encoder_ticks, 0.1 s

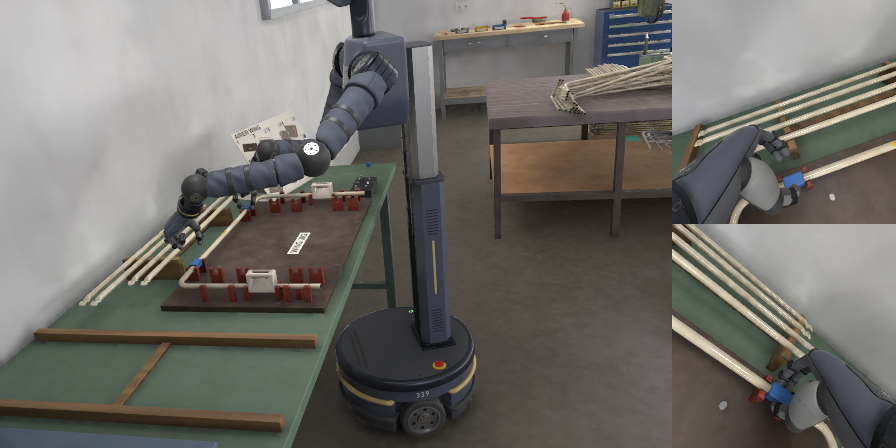R joints 17 12 -41 101 -11 -87 59, 504 -90 862, -1 1 -100, 95 -32 -1, 16, tips 15 29 124, 24 61 125, 6 60 125, -10 43 56, -22 42 51. L joints 50 37 -39 51 80 -62 -16, 658 324 925, -19 -31 -93, -96 28 10, 42, tips 15 -18 124, 23 -75 125, 7 -75 125, -10 -40 66, -22 -39 60. Torso joints 801. Base. Camera 400 1929 1562, -9 -92 -37, -98 14 -11
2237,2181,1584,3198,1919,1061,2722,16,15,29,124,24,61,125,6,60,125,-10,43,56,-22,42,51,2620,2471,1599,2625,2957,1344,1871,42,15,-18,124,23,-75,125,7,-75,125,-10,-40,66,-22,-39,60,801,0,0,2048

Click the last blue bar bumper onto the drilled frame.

2239,2180,1585,3207,1920,1051,2717,1,17,52,116,22,48,121,5,50,120,-10,43,56,-22,42,50,2619,2473,1600,2628,2958,1344,1872,42,15,-19,124,23,-75,125,7,-75,125,-10,-40,66,-22,-39,60,801,0,0,2048
